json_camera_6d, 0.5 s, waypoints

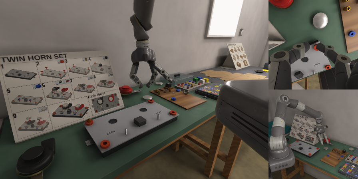R 52 -29 687, 8 93 36, 99 -12 9, 16, tips 0 -21 176, 30 124 157, 0 18 178, -30 125 157. Camera 327, 0 -93 -36
{"arm": {"position": [0.052, -0.029, 0.687], "rotation": [-0.128, -0.349, 0.928, 0.989, -0.116, 0.093], "gripper": 0.016, "thumb": [0.000, -0.021, 0.176], "index": [0.030, 0.124, 0.157], "middle": [0.000, 0.018, 0.178], "ring": [-0.030, 0.125, 0.157]}}

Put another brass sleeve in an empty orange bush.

{"arm": {"position": [0.141, -0.052, 0.776], "rotation": [-0.057, -0.353, 0.934, 0.995, -0.094, 0.026], "gripper": 0.016, "thumb": [0.000, -0.021, 0.176], "index": [0.030, 0.124, 0.158], "middle": [0.000, 0.018, 0.178], "ring": [-0.030, 0.125, 0.156]}}
